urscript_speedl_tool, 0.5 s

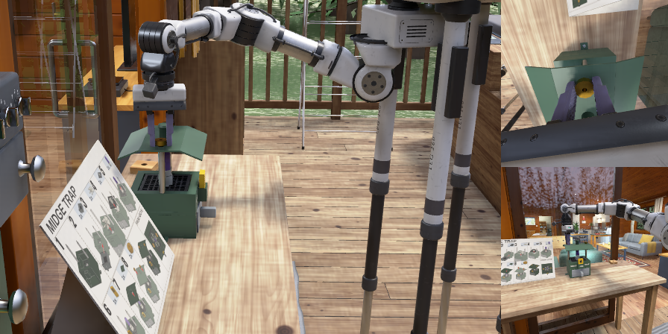R -190 470 1476, 0 100 0, -99 0 -14, 25. Base. Camera 1504, 0 34 94, 100 -1 0

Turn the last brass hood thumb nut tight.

speedl(in_tool([0.000, 0.001, 0.000, -0.01, -0.01, -1.79]), a=5)
rq_move(169)
set_base([0.000, 0.000, 0.000])
